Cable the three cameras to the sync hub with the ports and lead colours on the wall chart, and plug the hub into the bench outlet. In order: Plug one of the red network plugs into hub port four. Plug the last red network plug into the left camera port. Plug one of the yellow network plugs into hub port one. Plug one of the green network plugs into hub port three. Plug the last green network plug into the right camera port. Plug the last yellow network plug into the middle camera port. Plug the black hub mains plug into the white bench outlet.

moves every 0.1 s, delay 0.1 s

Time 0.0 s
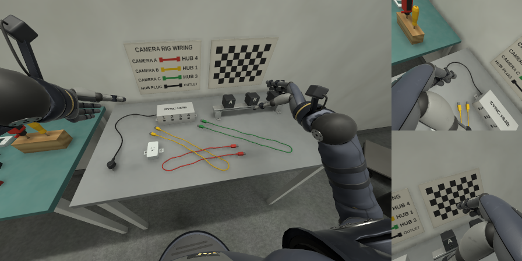C546 R559564354440545566553461575096t515488623i521606624m504606625r487607622l472604602e610612261 L432557333541554573591471470096t515512623i521394624m504394625r487393622l472396602e367547258 E490546

hold
Lm500502500
Li498500500m500519499r500511501l500502501
Li496500500m500544485r500542494l502524507
Li495500500m502555462r502563467l506554496
Lm502541456r503551448l507561468
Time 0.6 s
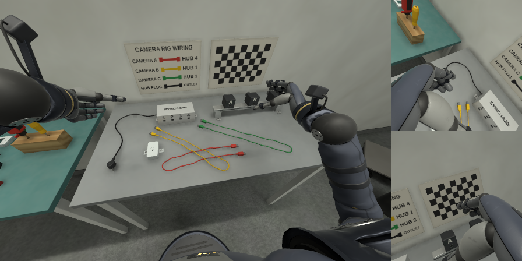C546 R559564354440545566553461575096t515488623i521606624m504606625r487607622l472604602e610612261 L432557333541554573591471470091t515512623i519395624m504416623r487410622l472402605e367547258 E490546

Li498500500m502517469r502523457l505538455
Ll501511465
Lm500501494l500500486
Lm500500496r500500498l501500497
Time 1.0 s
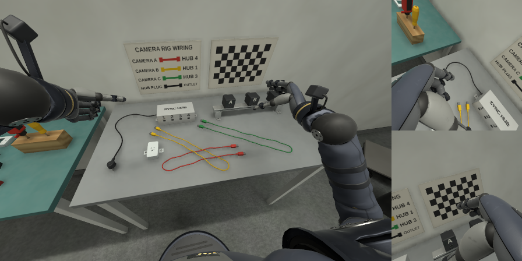C546 R559564354440545566553461575096t515488623i521606624m504606625r487607622l472604602e610612261 L432557333541554573591471470072t515512623i516395624m506456579r490460571l479462566e367547258 E490546

R500498500 L500498500r500500498l501500498
R500493500e500494500 L500493500r500500498e500494500
R500487500e500487499 L500487500r500500498l500500498e500487500
R500481500e500481499 L500482499r500500498e500481500
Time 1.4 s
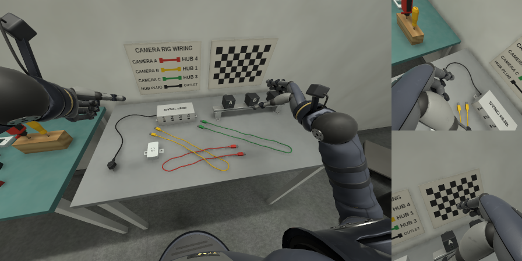C546 R559564354440545566553461575096t515488623i521606624m504606625r487607622l472604602e610613261 L432556333541554573591471470072t515512623i515395624m506456575r490461569l479462561e367548258 E490546

R500477499e501478501 L500477499l500500499e500478500
R500474499e502476504 L500473500l500499499e501476501
R500476500e501478503 L500476500r500499499e501478501
R500479500e500479501 L500479500e500480500
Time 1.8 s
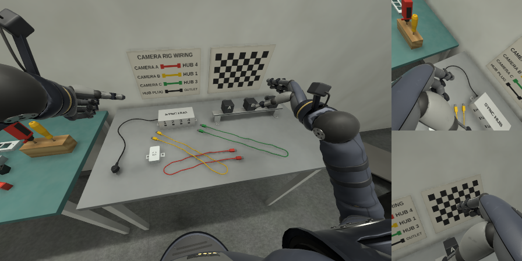C546 R559562354440545566553461575096t515488623i521606624m504606625r487607622l472604602e611612262 L432555333541554573591471470072t515512623i515395624m506456575r490461567l479461560e367548259 E490546

R500480500e500480500 L500480500e500480500
R500479500e500480500 L500480500e500480500
R500479500e500479500 L500480500e500479500
R500480500e500480499 L500480500e500479499
